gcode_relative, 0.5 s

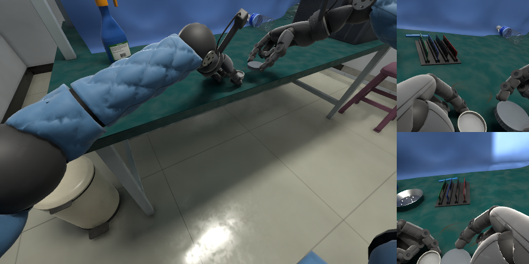R 636 -417 50, 10 66 -74, 96 -26 -10, 27, tips 18 14 124, 26 71 125, 6 44 69, -13 41 62. L 652 -347 13, -17 -71 -68, -98 14 10, 19, tips 15 -21 123, 26 -69 125, 6 -44 67, -13 -40 60. Camera 313 -41 243, 60 -33 -73, -48 -88 0

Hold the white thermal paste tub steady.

T1 G91 G1 X10.5 Y37.6 Z-2.9 A0.0 B0.0 C0.0 S11.7
T2 G91 G1 X0.0 Y0.0 Z0.0 A0.0 B0.0 C0.0 S4.1
T2 M100 (middle) 0.0 0.0 -3.2
T2 M100 (ring) 0.0 -1.0 -1.5
